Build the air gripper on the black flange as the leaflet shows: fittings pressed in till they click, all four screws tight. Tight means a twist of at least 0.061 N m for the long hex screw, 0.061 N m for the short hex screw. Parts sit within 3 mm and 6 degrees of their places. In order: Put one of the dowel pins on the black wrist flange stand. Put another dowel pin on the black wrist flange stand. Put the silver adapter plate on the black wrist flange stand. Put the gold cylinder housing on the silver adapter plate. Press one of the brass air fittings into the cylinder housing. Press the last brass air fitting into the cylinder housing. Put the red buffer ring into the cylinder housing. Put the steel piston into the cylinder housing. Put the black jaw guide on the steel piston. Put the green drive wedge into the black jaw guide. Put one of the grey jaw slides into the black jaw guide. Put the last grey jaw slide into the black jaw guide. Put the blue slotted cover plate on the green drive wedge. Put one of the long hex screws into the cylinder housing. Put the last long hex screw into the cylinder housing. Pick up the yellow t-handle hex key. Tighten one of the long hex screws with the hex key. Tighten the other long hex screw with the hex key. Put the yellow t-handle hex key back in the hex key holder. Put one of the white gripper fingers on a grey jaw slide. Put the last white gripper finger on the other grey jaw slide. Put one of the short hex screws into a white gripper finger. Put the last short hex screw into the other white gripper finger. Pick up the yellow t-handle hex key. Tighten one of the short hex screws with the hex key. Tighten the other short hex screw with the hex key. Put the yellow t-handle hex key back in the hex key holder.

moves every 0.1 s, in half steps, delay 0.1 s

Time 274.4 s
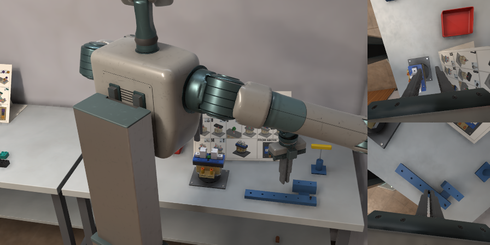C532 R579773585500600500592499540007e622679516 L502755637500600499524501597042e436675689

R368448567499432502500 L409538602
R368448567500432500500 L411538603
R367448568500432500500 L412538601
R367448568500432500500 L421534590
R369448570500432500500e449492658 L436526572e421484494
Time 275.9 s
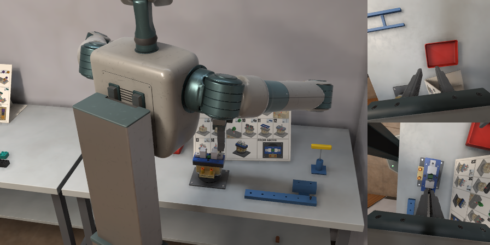C532 R527756613500600500522500598007e602680575 L480765663500600500524500597042e404671689

hold
hold
L501498496
R504500495 L504498495
L505498494
hold
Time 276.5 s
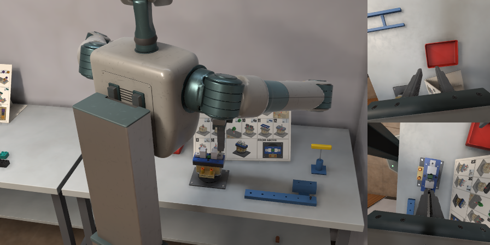C532 R527756613500600500522500598007e602680574 L480765663500600500524500597042e404671689

hold
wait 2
R497508495
R495516493
R495522493 L500498497
R498520496
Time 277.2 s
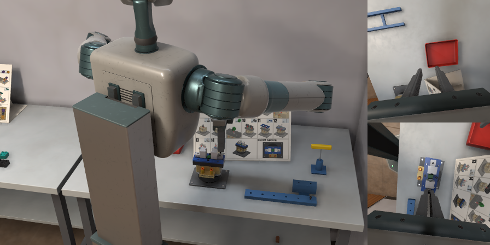C532 R527758612500600500522500598007e602681574 L480765663500600500524500597042e404671689

hold
hold
hold
hold
R500504497
R500508497
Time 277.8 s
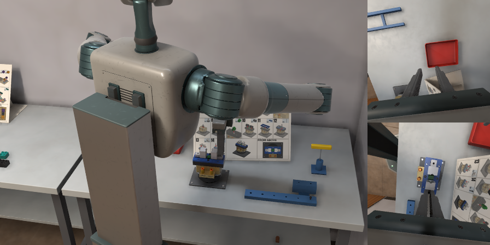C532 R527760612500600500522500598007e602682574 L480765663500600500524500597042e404671689

R500512497
R500510497
R500510497
R500508497
hold
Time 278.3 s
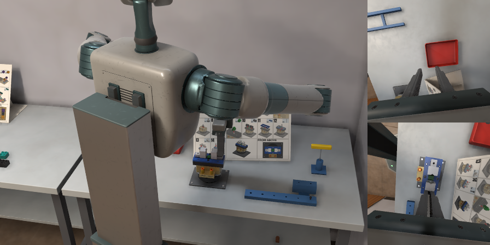C532 R527762612500600500522500598007e601684573 L480765663500600500524500597042e404671689

hold
hold
hold
R500498497500500500514
R500498497500500500513
